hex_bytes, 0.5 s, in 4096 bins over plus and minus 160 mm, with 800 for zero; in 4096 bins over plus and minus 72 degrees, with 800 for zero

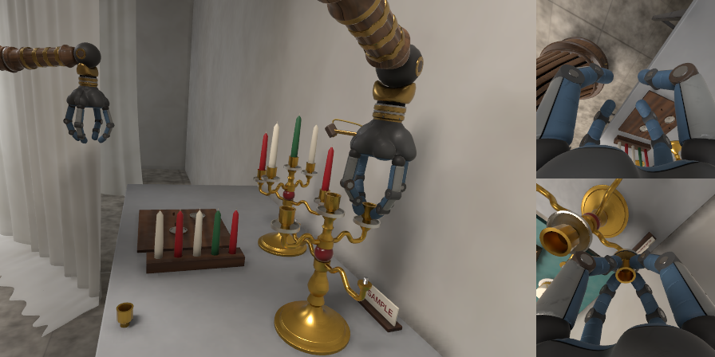R 234 196 649, -1 100 0, 96 1 28, 24, tips 0 -22 179, 22 0 179, 1 22 179, -22 1 178. L -630 209 1194, 0 100 0, -5 0 100, 59, tips 0 40 179, 39 0 179, 0 -39 179, -39 0 179. Camera 468, 3 24 97, 99 -11 0

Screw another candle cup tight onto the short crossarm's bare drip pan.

7F67FC802807800DA6F3A80080080080580C7F97EE8048007FD7F28097FE804802800800800B24800800800800800800800800800800800800
